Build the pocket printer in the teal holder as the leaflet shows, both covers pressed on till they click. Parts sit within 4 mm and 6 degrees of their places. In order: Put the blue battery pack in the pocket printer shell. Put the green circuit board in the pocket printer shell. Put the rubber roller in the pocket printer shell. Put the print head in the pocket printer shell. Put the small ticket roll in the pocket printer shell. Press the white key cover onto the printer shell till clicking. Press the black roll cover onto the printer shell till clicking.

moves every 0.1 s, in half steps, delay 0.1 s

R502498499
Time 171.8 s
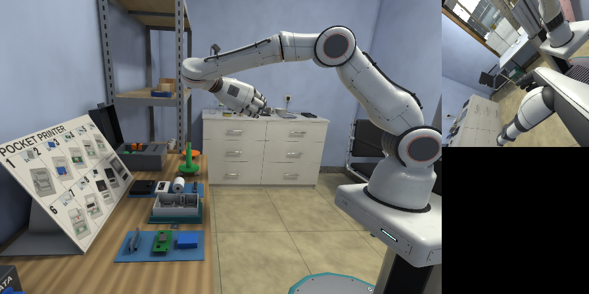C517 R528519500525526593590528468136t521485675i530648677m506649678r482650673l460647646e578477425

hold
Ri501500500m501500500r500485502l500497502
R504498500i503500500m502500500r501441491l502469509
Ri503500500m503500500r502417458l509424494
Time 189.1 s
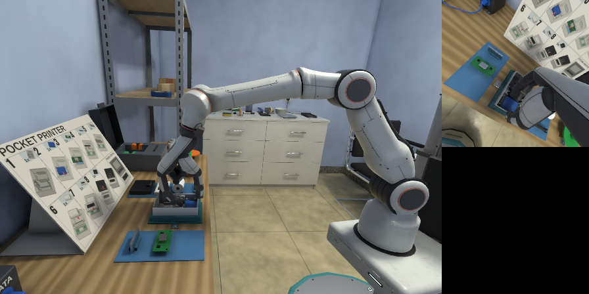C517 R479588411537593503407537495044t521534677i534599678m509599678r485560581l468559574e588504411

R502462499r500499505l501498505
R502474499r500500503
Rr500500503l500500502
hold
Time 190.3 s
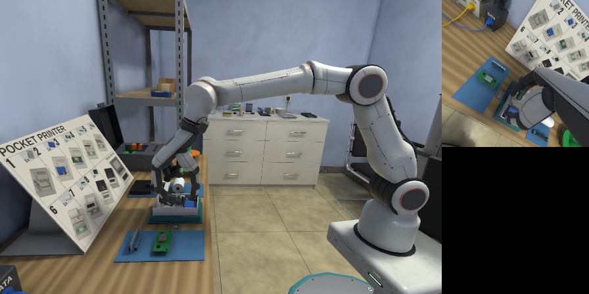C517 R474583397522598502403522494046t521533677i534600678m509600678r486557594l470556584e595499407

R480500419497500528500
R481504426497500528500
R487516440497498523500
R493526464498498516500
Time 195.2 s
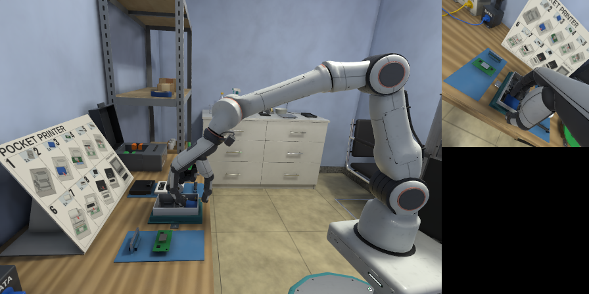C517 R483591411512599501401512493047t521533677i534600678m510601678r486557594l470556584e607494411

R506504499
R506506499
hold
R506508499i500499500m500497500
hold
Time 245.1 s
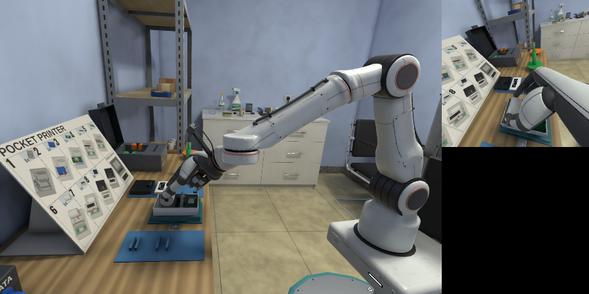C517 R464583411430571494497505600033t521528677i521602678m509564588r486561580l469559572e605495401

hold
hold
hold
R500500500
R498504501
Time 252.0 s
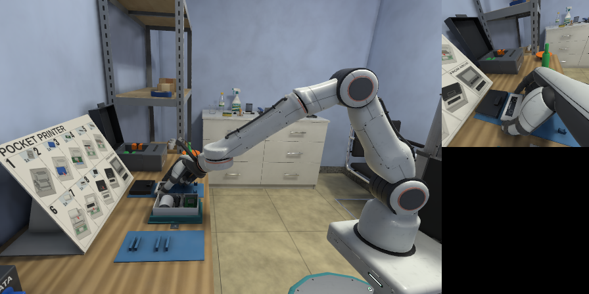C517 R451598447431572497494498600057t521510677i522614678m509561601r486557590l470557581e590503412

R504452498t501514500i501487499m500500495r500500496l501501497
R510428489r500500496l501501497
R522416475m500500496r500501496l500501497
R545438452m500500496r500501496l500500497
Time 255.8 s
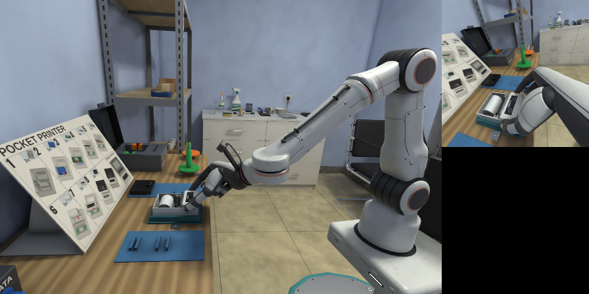C517 R482590412430571497494498600057t526511677i522614678m509564589r486561580l469560572e615491403

R498504501t500499500i500501500
R498498501t500499500i500501500
R500492500t500498500i500501500
R501490502t500498500i500502500
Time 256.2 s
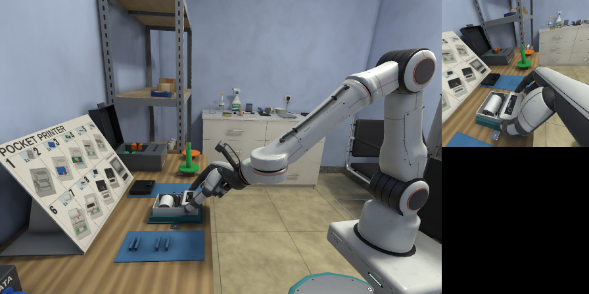C517 R482590412431572498495498600060t526509677i522616678m509564589r486561580l469560572e615491402

R501488502t498492500i500512500m500498506r500497504l501497503
R503486501t497494500i500511500m500497510r500498504l500498504
R502480499t497498500i500507500m500497511r500497509l501497508
R500478500t498503500m500500509l500499505
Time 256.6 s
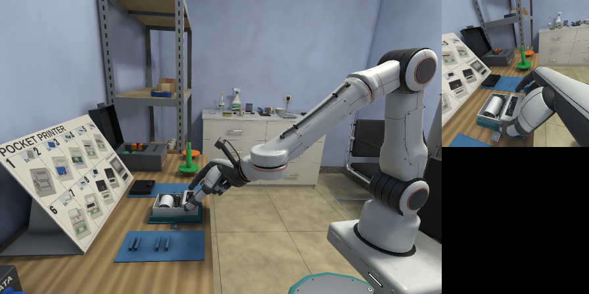C517 R482588412431572498495498600071t524502677i522627678m509561597r486559584l469557576e616491403

R501484502m500501506r500500505
Rt499502500m500501504r500500503l501500502
Rr500500503l501500502
Rr500500503l501500502
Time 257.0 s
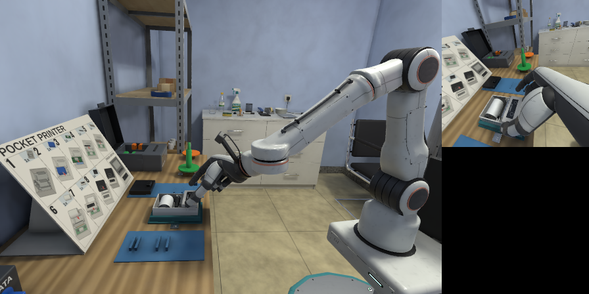C517 R482585412431572498495498600068t522505677i522627678m509562605r486558591l469556581e617490403

R502498499t500502500i500497500r500499503l501499503
R502494499t500507500i500491500
R502492499t500511500i500487500
R506492499496500502500t500511500i500488500
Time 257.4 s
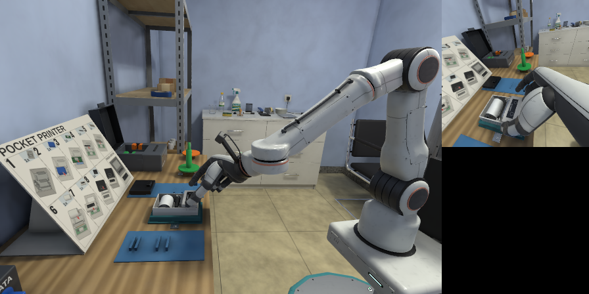C517 R482584412431572498495498600061t522510677i522621678m509562605r486557594l470555584e618490403

R508494499494500501500t500510500i500488500
R506496499t499510500i499488500
R504498500498500501500t499509500i499495500
Rt500503500
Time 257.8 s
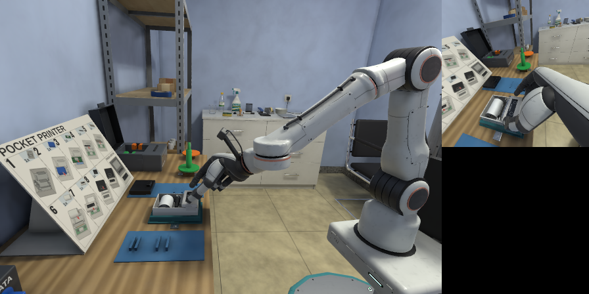C517 R483584411431572496495501600039t521523677i521605678m509562605r486557594l470555584e620490404

Rt500502499i501495499m500500499r500500499l500501499
R500498500t500501500i500497500m500500501l500501500
Ri500499500m500500501
Rt500506500i500496500m500500499r500500499l500500499
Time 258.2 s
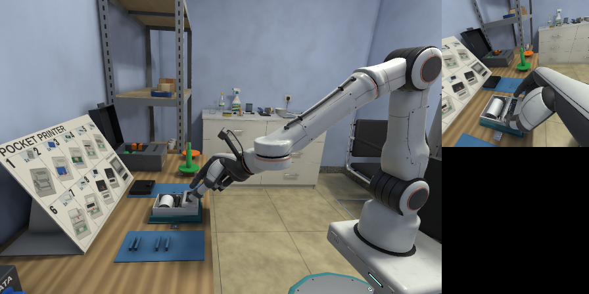C517 R483584411431572496495501600035t521526677i521603678m509562605r486557593l470556584e620490404

Rt500501500i500500501m500501500r500500501l500500501
Rt500505499i500495499m500500499r500500499l501500500
Rt500501500i500502500m500500501r500500501l500500501
Ri500501500
Rt500499500
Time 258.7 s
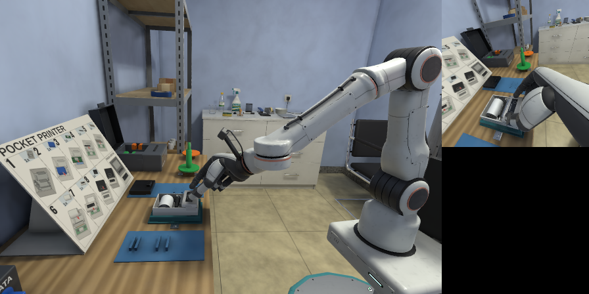C517 R483584411431572496495501600030t521531677i522603678m509562605r486557594l469556585e620490404

Rt500499500
Rl501500500
R501502502
R501506502500502500500
R503510501
R503508501
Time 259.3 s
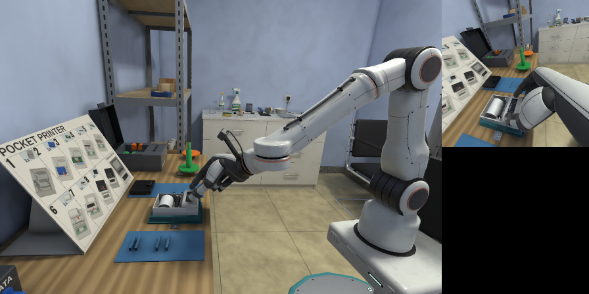C517 R483585411431572496496501600031t521530676i522603678m509562605r486557594l470556585e619490403

R503508501
R501512502
R501516502499500498500
R501520502
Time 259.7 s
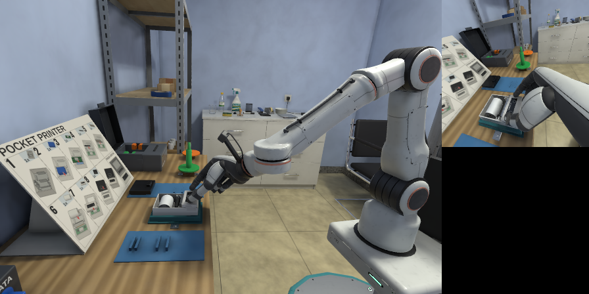C517 R483585411430571496496501600031t523530676i522603678m509562605r486557594l470556585e618490403

R500526500t498500500i498501500
R500530500
Rt496500501
Ri497501500
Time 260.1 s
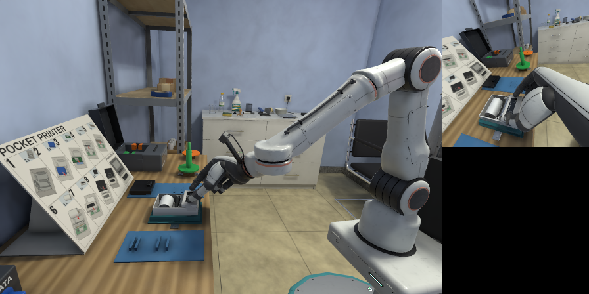C517 R483585411429571496496501600031t523530676i523603678m509562605r486557594l470556585e618490403

Rt496500500
Rt495500500
Rt494500500i496501500
R500522500
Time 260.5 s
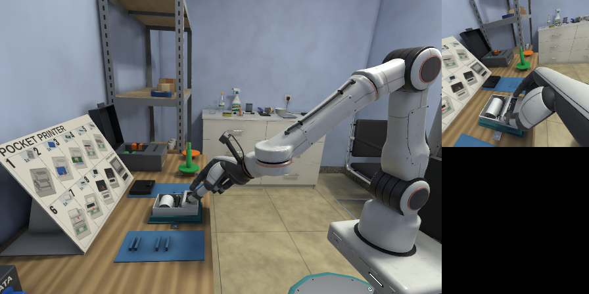C517 R483585411429571496496501600031t524530677i522603678m509562605r486557594l470556585e618490403

R500516500t493500499
R501510502
R501502502
R503494501t494499500
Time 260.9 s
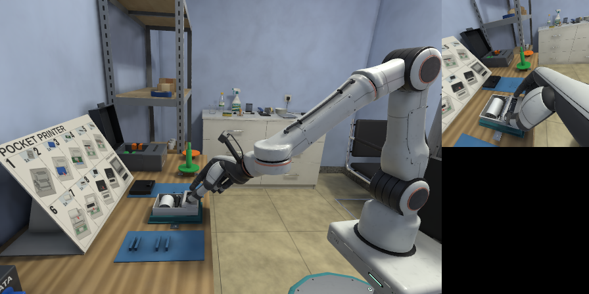C517 R483585411430571496496501600031t521530676i520603678m509562605r486557594l470556585e618490403

R503486501
R503480501t498499500i500499500
R501482502t503500500i501499500
R501488502t505500500
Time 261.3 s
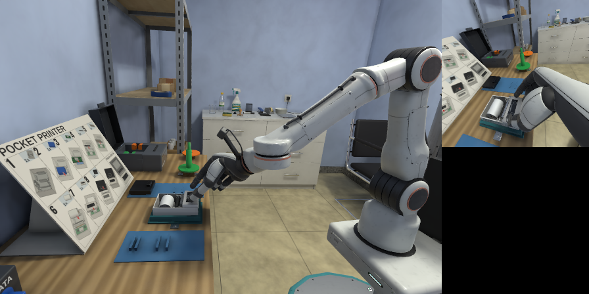C517 R483582411431572496496502600032t516529676i520604678m509562605r486557594l470556585e620490404

hold
Rt502500500
hold
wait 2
R482500514499500498500t500495500i500505500
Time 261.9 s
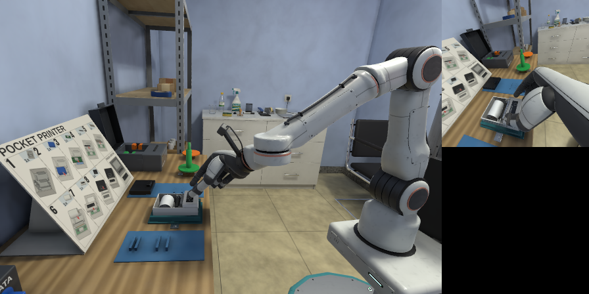C517 R483581411431572496496502600032t521529677i521603678m509562605r486557594l470556585e620490404

R461500530500500496500t500489500i500511500
R436498548502498495500t500484500i500516500
R422496560501498493500t500483500i500517500
R413498566501500493500t500483500i500517500
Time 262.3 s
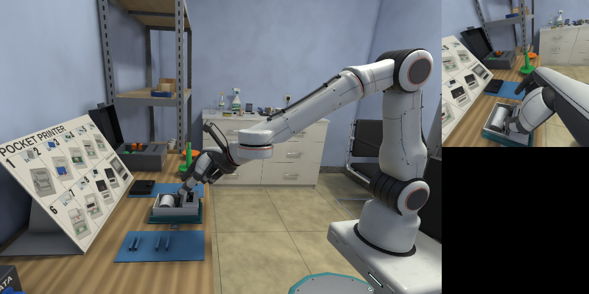C517 R470581421434575496495501600056t521513677i521620678m509562605r486557594l470556585e610492405

R413498566501500493500t500485500i500514500
R413498566503500492500
R413496566504498494500
R413498566502498495500
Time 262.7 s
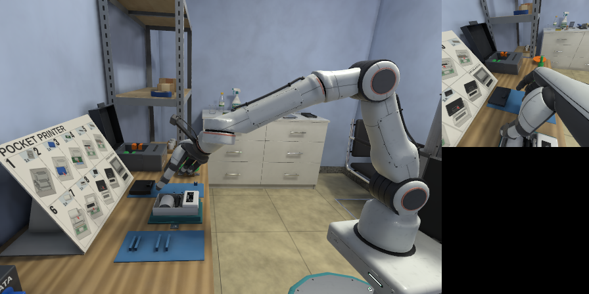C517 R451582435440580496494500600078t521499677i521634678m509562605r486557594l470556585e593500408

R419504564502500495500
R441520545503500497500
R467538525
R487540510
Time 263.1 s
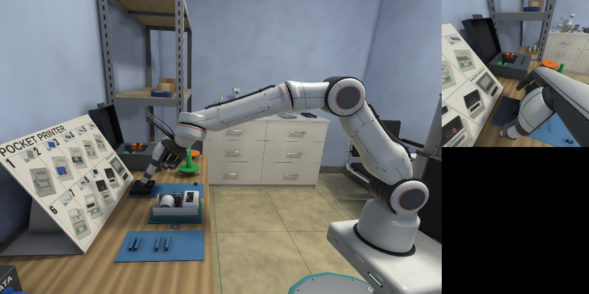C517 R438587445443582496493500600078t521498677i521634678m509562605r486557594l470556585e580510411

R497530503
R502514499
hold
R502500499
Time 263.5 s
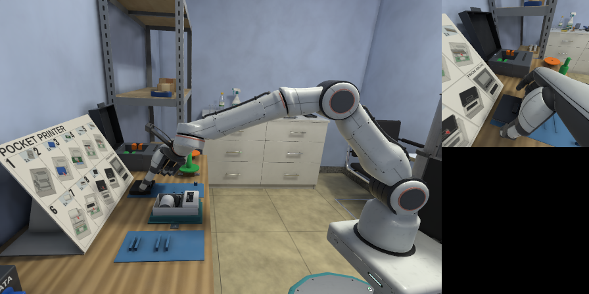C517 R437591446442582497494499600078t521498677i521634678m509562605r486557594l470556585e579511411

hold
R500502500t500503500i500499500
R494512501t500505500i500497500
R486526502501502497500i500497500
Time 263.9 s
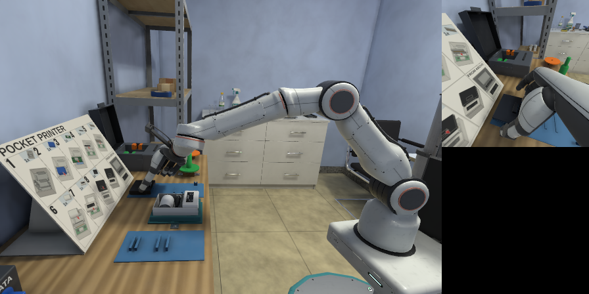C517 R437592446442582497494499600075t521501677i521633678m509562605r486557594l470556585e578512411

R484530503t500505500i500497500
R487520501t500505500i500497500
R494510501t500505500i500497500
R496506500t500505500i500497500
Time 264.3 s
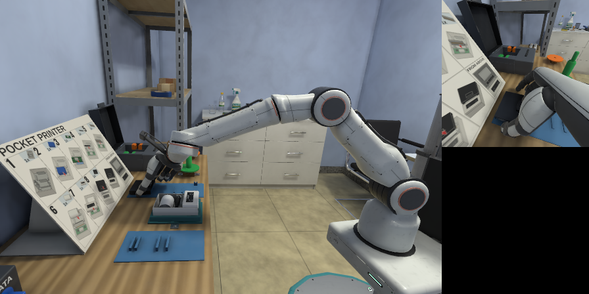C517 R433598446443582498495499600067t521507677i521629678m509562605r486557594l470556585e574516411

Rt500504500i500497500
R500500500t500504500i500497500
Rt500504500i500496500
Rt500504500
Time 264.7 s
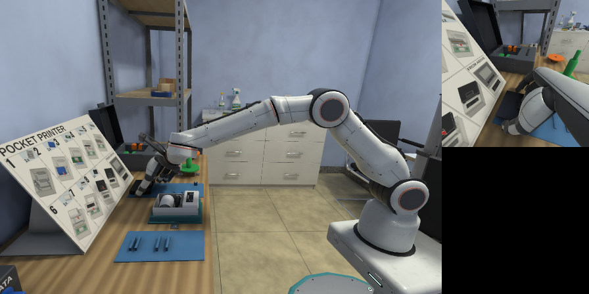C517 R433598446443582498495499600060t521512677i521625678m509562605r486557594l470556585e574517411

Rt500504500i500496500
Rt500504500i500496500
Rt500499500i500496500
Rt501500500i500501500
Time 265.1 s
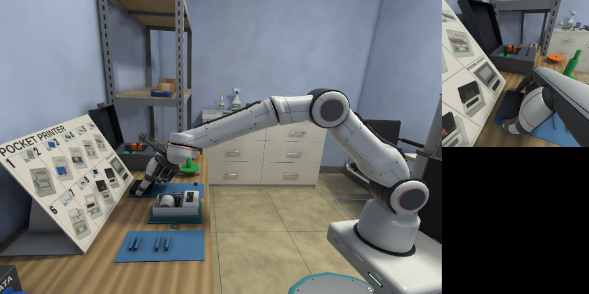C517 R433598446443582498495499600057t521513677i521621678m509562605r486557594l470556585e574517411

Rt500505500i500496500m500500499r500500498l500500499
Rt501511500i501491500m500500495r500500496l500500496
R502494499t500514500i501488500r500500496l501500496
R502476499m500500495r500500496l501501496
R504454498t501515499i501489499m500500496r500500496l501501496
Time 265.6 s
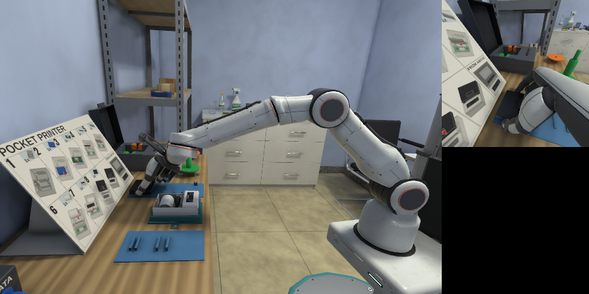C517 R433598446443582498494499600054t521515677i521618678m509562601r486557590l470556581e574516411

R510428493t501513499m500500496r500500496
R521420482m500500496r500501496l500501497
R540440463i501488500m500500496r499501496l500501497
R560470443m500500496r499501496l500501497
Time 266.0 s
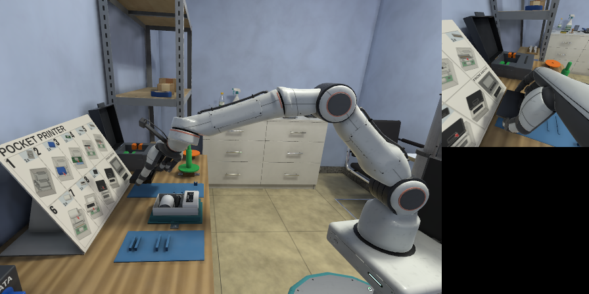C517 R436583443443582498495499600053t521516677i522619678m509562595r487557585l470557577e581510409

R572490434m500500496r499501496l500501497
R573496433
R575500432m500501497r500502498l500501498
R572500434
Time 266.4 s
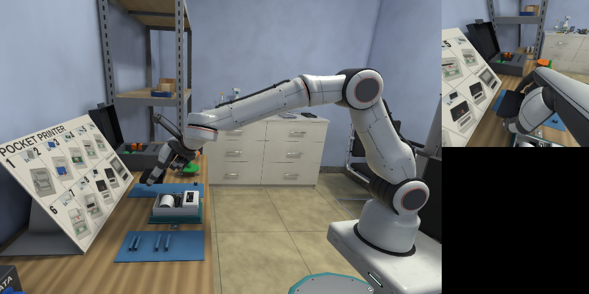C517 R451581429443582498495499600053t521517677i522619678m509562591r486558581l469559573e594500405

R563502444
R550502454m500501500r499502499
R537502469
R525500478
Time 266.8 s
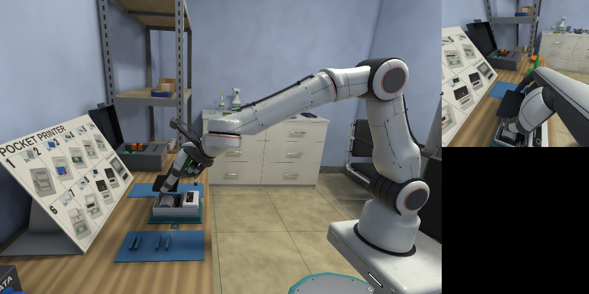C517 R463581418443582498495498600054t521517677i522619678m509563589r486560580l469559572e602496402

R512500488
R505500496
R503500501
hold
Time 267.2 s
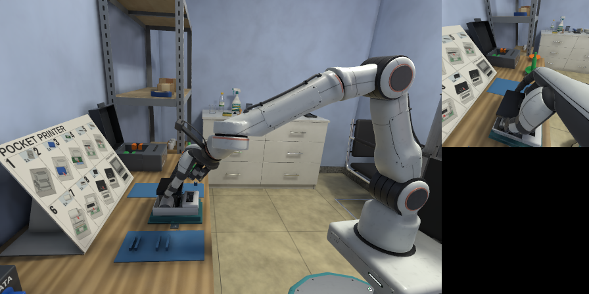C517 R465581416443582498495499600054t521517677i522619678m509564589r485561579l469559572e603496402

hold
hold
R497506484499500498500
R495514467
R495518469
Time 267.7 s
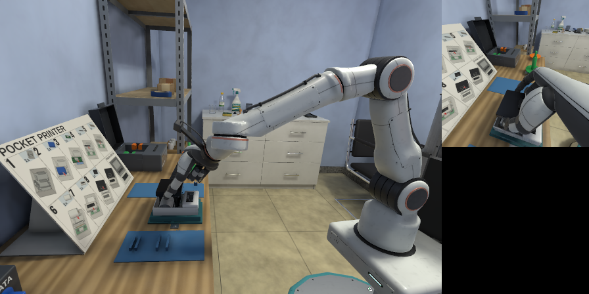C517 R465583412444583498495499600054t521517677i522619678m509564589r485561579l469559572e601497401

R498514481
R501516493t502512499i500487499
R502516499
R501512502
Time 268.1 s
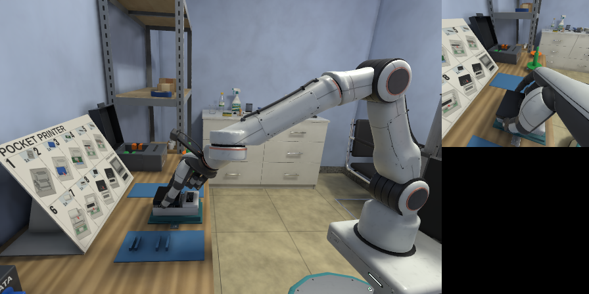C517 R464587409444583498495499600055t522516677i521619678m509564589r485561579l469559572e599498400

R501506502
R503502501
hold
hold
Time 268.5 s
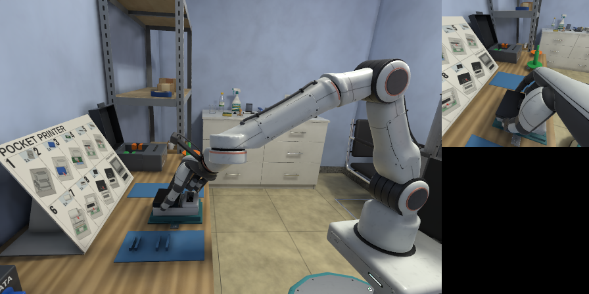C517 R464588410444583498494499600055t523515677i521619678m509564589r485561579l469559572e599498400

hold
R502500499t499516499i501485500
R502504499t500525497i502476498m500500501r500500501l501500501
R503506501t500528496i502472497r500501500
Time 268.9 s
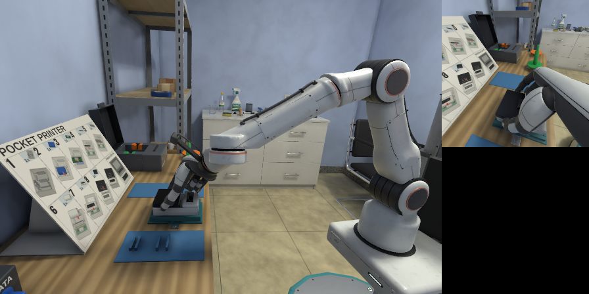C517 R464589409444583498494499600054t523516677i521619678m509564589r485561580l469559572e599498399

R503512501t501530496i503471497m500501500
R503516501t500529496m500500499
R503520501l500500499
R501526502i502470497
